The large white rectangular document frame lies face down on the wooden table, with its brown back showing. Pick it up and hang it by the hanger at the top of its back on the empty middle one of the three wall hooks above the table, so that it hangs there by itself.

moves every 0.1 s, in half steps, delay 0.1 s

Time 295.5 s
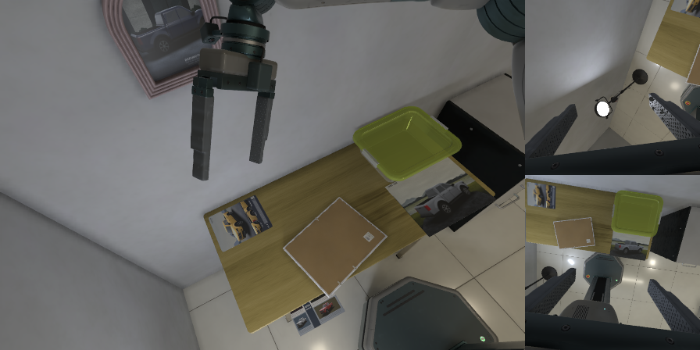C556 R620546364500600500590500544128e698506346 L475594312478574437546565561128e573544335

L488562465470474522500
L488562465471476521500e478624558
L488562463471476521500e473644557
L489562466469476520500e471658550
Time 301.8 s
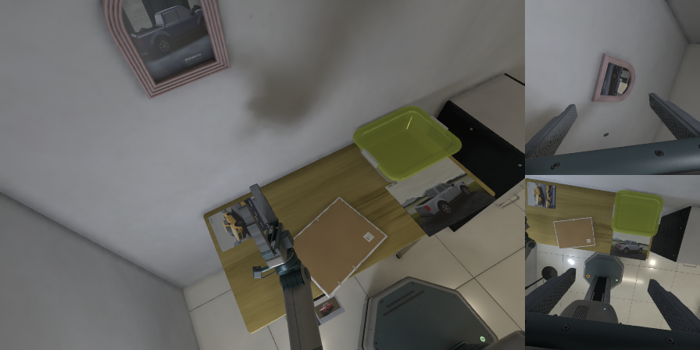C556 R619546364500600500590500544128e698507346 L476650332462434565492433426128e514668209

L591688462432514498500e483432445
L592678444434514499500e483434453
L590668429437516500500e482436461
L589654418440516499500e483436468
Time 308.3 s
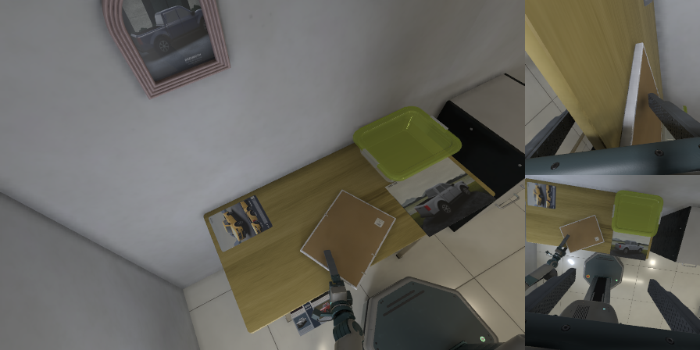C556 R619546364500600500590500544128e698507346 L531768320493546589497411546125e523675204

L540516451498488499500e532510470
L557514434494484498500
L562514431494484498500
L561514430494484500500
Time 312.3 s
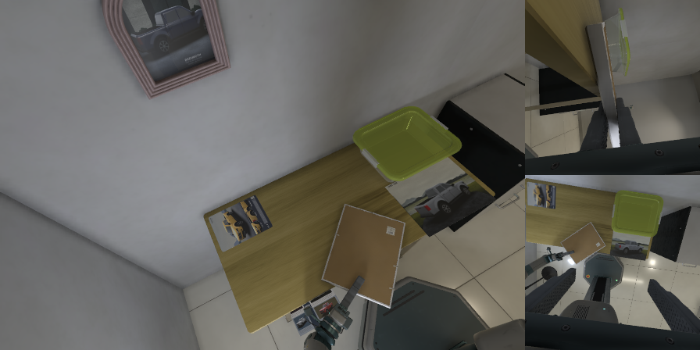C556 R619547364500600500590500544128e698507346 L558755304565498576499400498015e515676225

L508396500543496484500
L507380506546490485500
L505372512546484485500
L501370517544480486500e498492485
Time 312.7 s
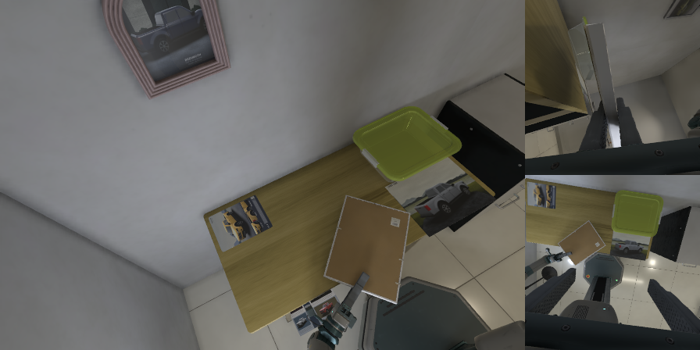C556 R619546364500600500590500544128e698507346 L559737304560474575492404474016e515676222

L501372517541480487500
L499374516543478490500
L499378518542476492500
L496386522539474495500
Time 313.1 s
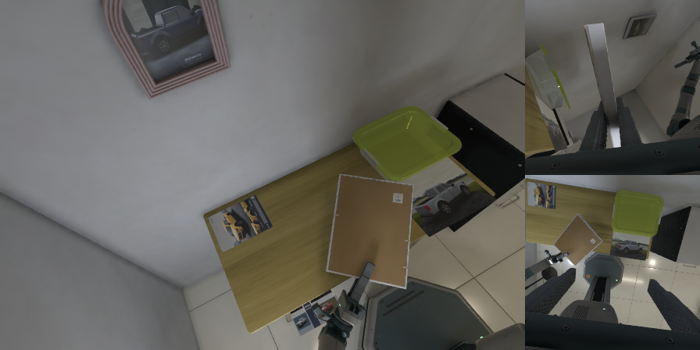C556 R619546364500600500590500544128e698507346 L559715308547451574490414450016e515673218

L494398525537472496500
L491412531534468500500
L490422533530464503500
L487432536528462504500
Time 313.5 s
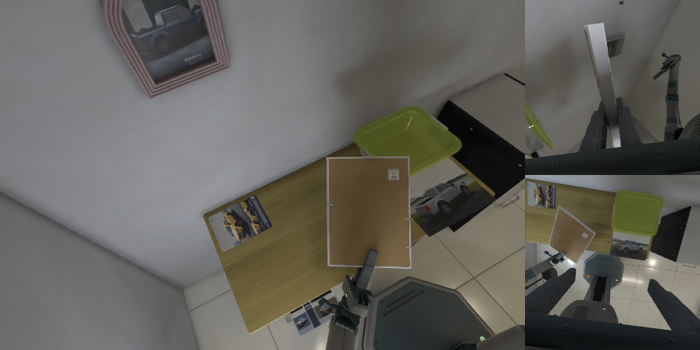C556 R619546364500600500590500544128e698507346 L557697313532435569501427432016e516674216

L487438536527462506500
L487442536525462507500
L487442536525462507500
L487442536525462507500e524532524
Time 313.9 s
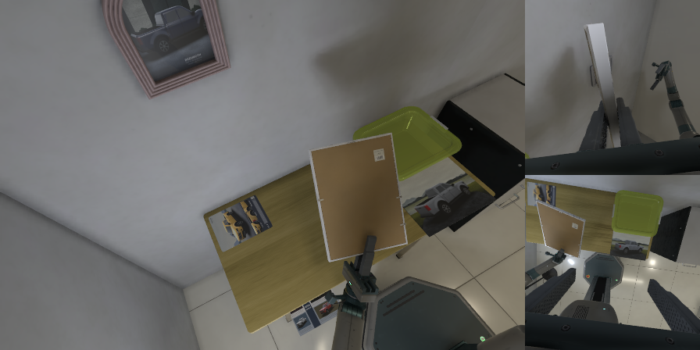C556 R619546364500600500590500544128e698507346 L554686320517426565521439424016e521678216

L487442536525462507500e526534531
L487442536525462507500e528534533
L490444534523462507500e530536534
L492452527519468506500
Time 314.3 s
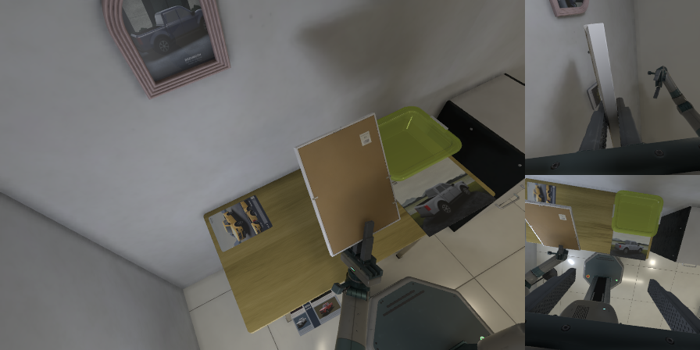C556 R619546364500600500590500544128e698507346 L551676326506417556543451424016e525684220

L496462520515476505500
L498476512510486503500
L501488504
hold
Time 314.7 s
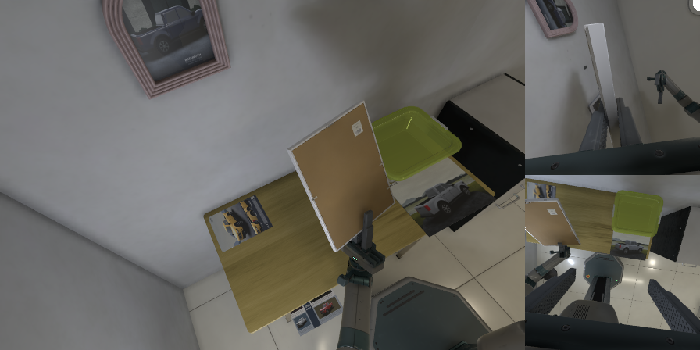C556 R619546364500600500590500544128e698507346 L549671330499413549554458427016e530689225

L502496499501500502500
L504496499503500503500
hold
hold
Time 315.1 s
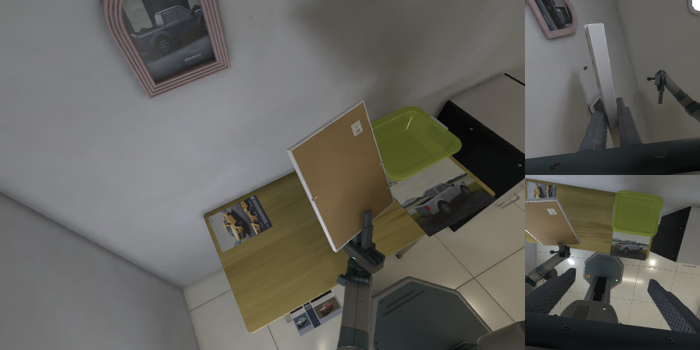C556 R619546364500600500590500544128e698507346 L549671330499413549555459427016e530689225

hold
hold
L503494497
L505494497
hold
L505496497
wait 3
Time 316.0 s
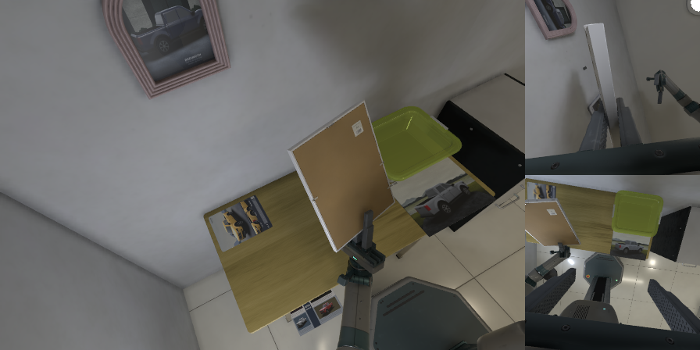C556 R619546364500600500590500544128e698507346 L550671330499413549555459427016e530689225

L500488506503490505500
L497478516504478507500
L495470524505466512500
L494466527505460512500
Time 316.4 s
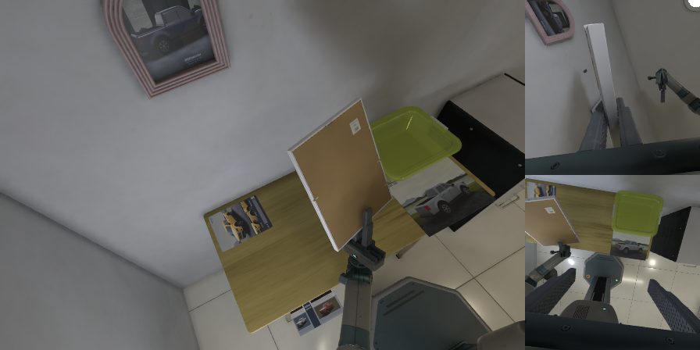C556 R619546364500600500590500544128e698507346 L549669332498412548562461432016e531690225

L491464529504456514500
L491462529504456514500
L491462529504456514500
L491464529505456512500
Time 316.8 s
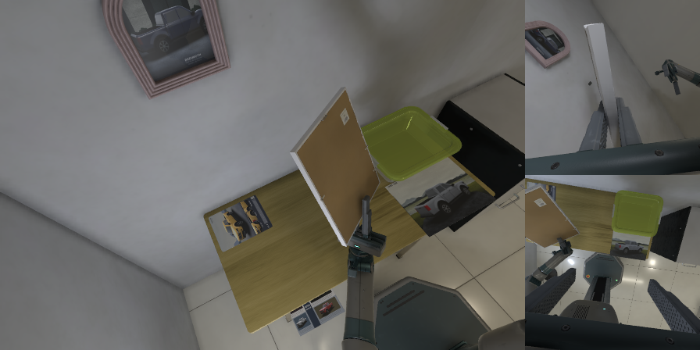C556 R619546364500600500590500544128e698507346 L547662338491411544583469453016e537695229

L491464529505456512500e528522531
L493464529504456514500e528520533
L493462529504456514500e527518535
L493462529504456514500e530518538
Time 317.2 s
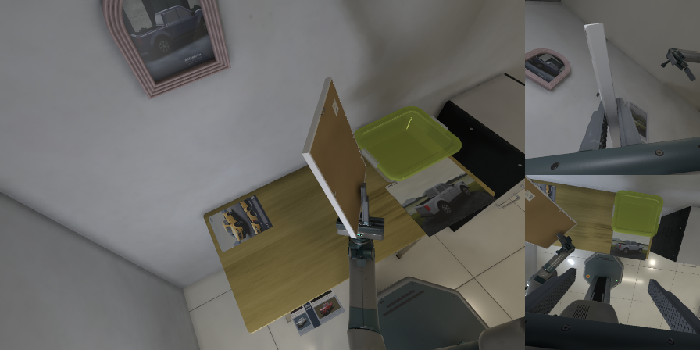C556 R619546364500600500590500544128e698507346 L545656343487409538595477478016e543699235

L491464529503454511500e532518541
L491466531501454511500
L493466531501456511500
L493464531500456513500
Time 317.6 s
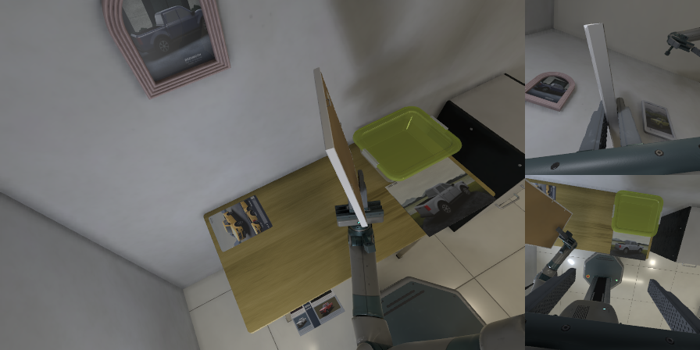C556 R619546364500600500590500544128e698507346 L543651348483407533598483503016e548702241

L492466533498456512500
L490468533499454510500
L490468534497454510500
L490468534497456510500
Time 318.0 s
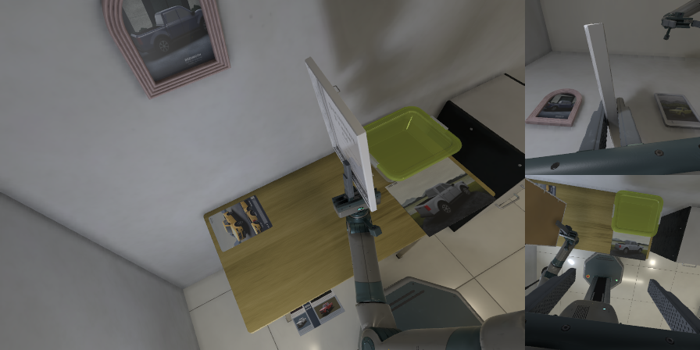C556 R619546364500600500590500544128e698507346 L541646355481406528595490531016e554704249

L490468534495456509500
L489470536496456507500
L489470536494454507500
L489470538494454507500e526502552
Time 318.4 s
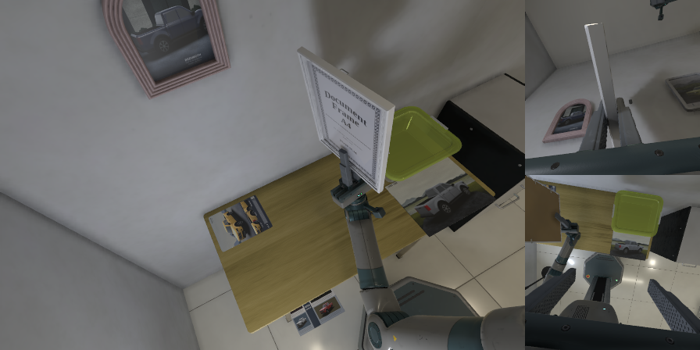C556 R619546364500600500590500544128e698507346 L539641361478406524582496557016e560706258

L489472538492454506500e524500551
L489474538492456506500
L486474540491456503500
L486474540491456503500
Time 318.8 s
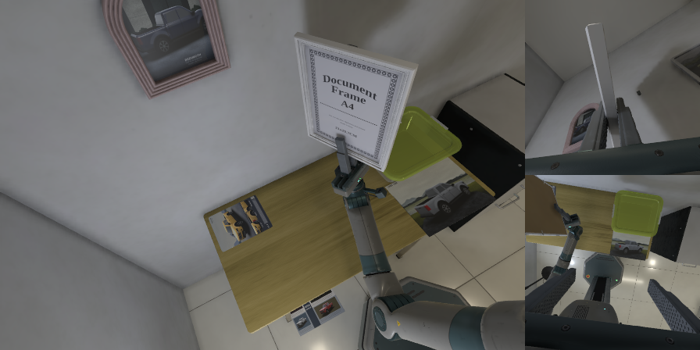C556 R619546364500600500590500544128e698507346 L536636370474406521559502580015e567706271

L488474540491456503500
L487474538493456504500
L487474538493454502500
L487474538491454502500
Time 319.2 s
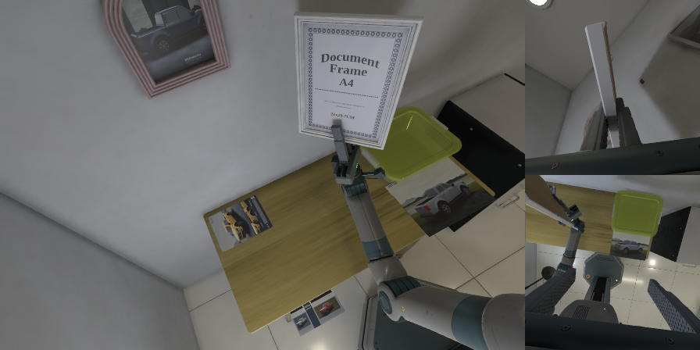C556 R619546364500600500590500544128e698507346 L533633376471406520537508592015e571705279

L487474538491454502500
L487474538493456504500
L487474538493456504500
L487474538493456502500
